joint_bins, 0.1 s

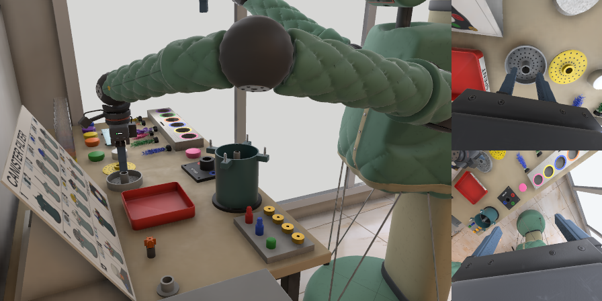R joints 127 41 -88 107 -55 105 -104, 609 -124 458, 0 1 -100, -9 -100 -1, 110. L joints 109 26 -116 89 108 -74 67, 855 66 61, 0 0 -100, 18 -98 0, 39. Torso joints 466. Base. Camera 674 1056 481, -10 -92 -37, -99 11 -1

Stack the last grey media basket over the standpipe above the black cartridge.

128 128 128 128 128 128 128 255 126 128 128 128 126 129 128 90 128 128 128 128
